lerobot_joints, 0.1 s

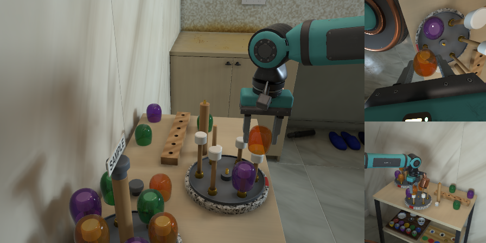R joints 34 -11 114 0 77 60, 459 -267 932, 0 0 -100, 100 -6 0, 56. Camera 620 371 1316, 4 -88 -47, -100 -4 0
{"j1.pos": 33.8, "j2.pos": -10.9, "j3.pos": 113.6, "j4.pos": -0.2, "j5.pos": 77.1, "j6.pos": 59.6, "grip.pos": 51}

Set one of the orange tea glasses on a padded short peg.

{"j1.pos": 33.7, "j2.pos": -10.7, "j3.pos": 115.6, "j4.pos": -0.2, "j5.pos": 74.9, "j6.pos": 59.8, "grip.pos": 49}
